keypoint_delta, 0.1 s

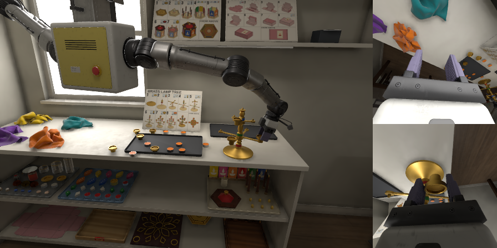R 409 439 1011, -26 96 2, -8 0 -100, 47. L -737 188 1406, 0 100 0, 95 0 31, 52. Base. Camera 570, 0 35 94, 100 -1 0

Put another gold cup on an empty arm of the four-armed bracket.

R500501500501500515499500485 L500500500
